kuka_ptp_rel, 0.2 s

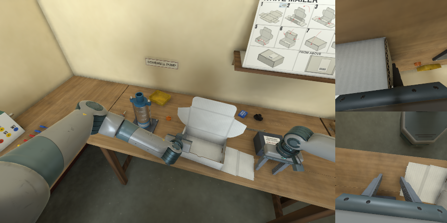R joints 62 63 -91 103 71 -69 53, 514 -412 20, 0 0 -100, 16 99 0, 64. L joints 67 17 -117 100 -3 -70 109, 656 -6 29, 81 -19 -55, 23 97 0, 9. Torso joints 781. Base. Camera 131 11 729, 70 10 -71, 15 -99 0

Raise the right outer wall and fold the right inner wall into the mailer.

R: PTP_REL {A1 -0.34, A2 -0.49, A3 -0.03, A4 -0.43, A5 -0.28, A6 0.25, A7 0.17}
L: GRIP(6.4)
